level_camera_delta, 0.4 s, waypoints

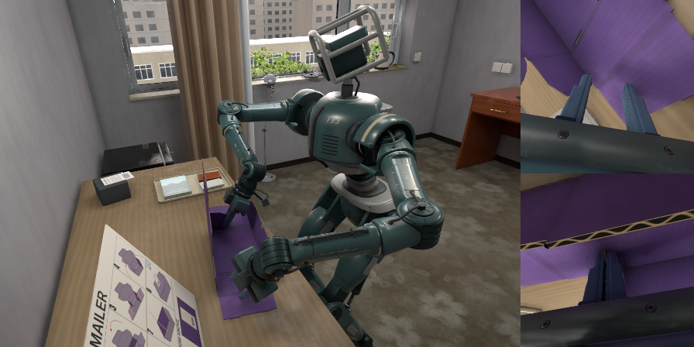R -142 616 899, -50 86 -13, 23 -1 -97, 1. L -75 594 592, -44 80 41, 50 60 -62, 38. Base. Camera 1437, -2 43 90, 100 4 0

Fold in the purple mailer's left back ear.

R497520500501500498499 L427514481516488506462 B500500500
